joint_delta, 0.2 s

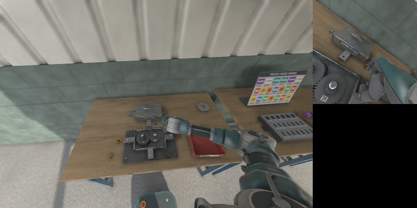R joints 42 47 -76 107 17 -60 77, 514 -123 903, 2 8 -100, 100 -6 2, 28, tips 16 17 106, 16 77 107, 7 44 74, -10 41 66, -22 39 59. Torso joints 848. Base. Head -8 47. Camera 132 -16 1569, 67 -9 -73, -14 -99 0

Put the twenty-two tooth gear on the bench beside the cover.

R497438493523470421527501t500500500i500500500m500500500r500500499l500500500 B500500500
